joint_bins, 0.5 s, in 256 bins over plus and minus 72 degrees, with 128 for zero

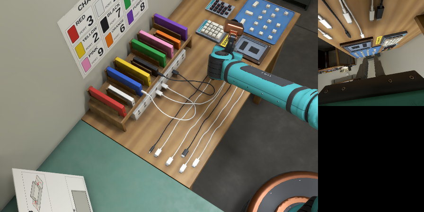R joints 19 1 114 -64 54 102, 630 -373 114, 11 -81 -57, 99 10 6, 18. Camera 380 472 1199, 30 -39 -87, -86 -51 -6

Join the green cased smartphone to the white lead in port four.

129 132 131 125 130 133 42
